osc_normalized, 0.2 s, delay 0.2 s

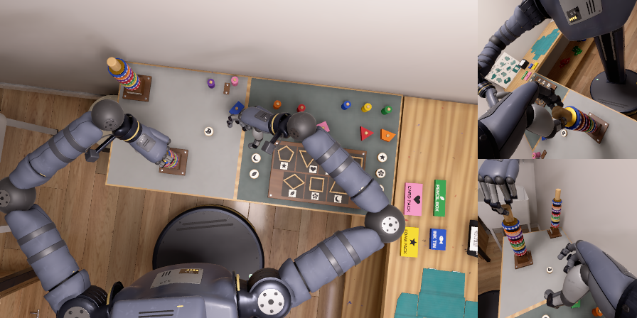R 485 -195 254, -31 39 -87, 78 62 0, 45, tips 14 5 121, 15 89 123, 7 43 74, -10 40 66, -21 39 59. L 448 40 300, 0 -1 -100, 66 75 -1, 19, tips 16 -30 124, 24 -64 125, 5 -64 125, -10 -43 56, -22 -42 51. Base. Camera 333 -174 1458, 7 -1 -100, -9 -100 0

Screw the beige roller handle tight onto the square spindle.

[0.000, 0.000, 0.000, 0.000, 0.000, 0.000, 0.05, 0.000, 0.000, 0.000, 0.000, 0.000, 0.000, 0.000, 0.000, 0.000, 0.000, 0.000, 0.000, 0.000, 0.000, 0.000, 0.000, 0.002, 0.000, -0.006, 0.003, -0.217, 0.93, 0.000, 0.000, 0.000, 0.000, 0.000, 0.000, 0.003, -0.007, 0.005, 0.000, 0.000, 0.000, 0.000, 0.000, 0.000, 0.000, 0.000, 0.000]
